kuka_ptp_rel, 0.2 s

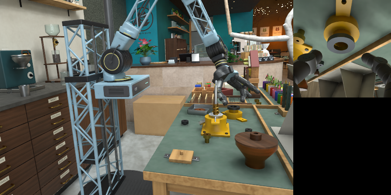R joints 3 29 18 124 -73 38 43, 654 -2 89, 29 -41 -86, 84 55 3, 74, tips 0 -50 175, 30 124 157, 0 48 178, -30 125 157. Torso joints 480. Camera 544 -1109 349, -28 94 -21, 96 27 -6

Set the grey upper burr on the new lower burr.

PTP_REL {A1 0.15, A2 1.75, A3 0.14, A4 0.24, A5 -2.97, A6 -0.17, A7 3.13}
GRIP(74.6)
